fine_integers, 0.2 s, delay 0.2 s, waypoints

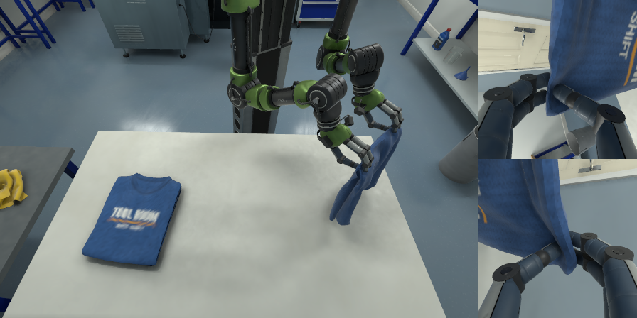R 553 -104 1138, 85 25 -46, 44 12 89, 3, tips 0 -3 143, 12 16 147, -12 18 146. L 496 92 1137, 85 25 -46, -44 -13 -89, 1, tips 0 4 142, 12 -13 147, -12 -16 146. Base. Camera 695 -581 1677, -50 29 -81, 50 87 0
55283,-10448,113843,13600,18021,11036,301,0,-291,14341,1152,1612,14700,-1151,1829,14624,49573,9249,113733,-17219,12884,-7836,123,0,369,14195,1152,-1338,14670,-1151,-1590,14585,0,0,0

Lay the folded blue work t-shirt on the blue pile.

54702,-10328,116037,13916,16892,10939,22,0,1199,13542,1152,4,14094,-1152,491,14149,50652,9724,115936,-16318,13356,-8527,0,0,-681,13702,1151,165,14045,-1152,-505,14171,-8,-14,6
